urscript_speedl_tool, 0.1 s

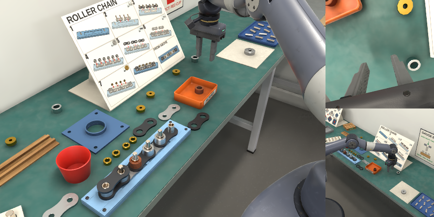R 150 526 1001, 0 100 -1, -81 0 59, 42. Base. Camera 593, 0 61 80, 100 0 0

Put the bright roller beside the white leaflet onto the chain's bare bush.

speedl(in_tool([-0.001, -0.013, -0.007, 0.00, 0.00, 0.00]), a=5)
rq_move(158)
set_base([0.051, 0.023, -0.05])
